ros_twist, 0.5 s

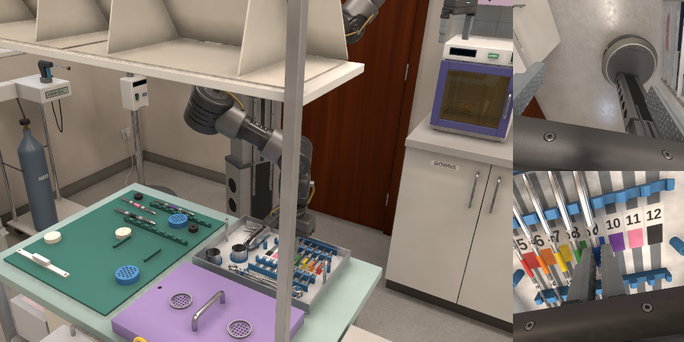R 522 -309 34, 0 0 -100, -91 -41 0, 8. L 400 412 510, 0 0 -100, 0 -100 0, 110. Base. Camera 1314 -957 760, -75 50 -43, 55 83 1

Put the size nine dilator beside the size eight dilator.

right_twist: {linear: {x: 0.000, y: 0.001, z: -0.004}, angular: {x: 0.00, y: 0.00, z: 0.00}}
right_gripper: {position: 0.023}
left_twist: {linear: {x: 0.000, y: 0.000, z: 0.000}, angular: {x: 0.00, y: 0.00, z: 0.00}}
left_gripper: {position: 0.110}
cmd_vel: {linear: {x: 0.000, y: 0.000}, angular: {z: 0.000}}
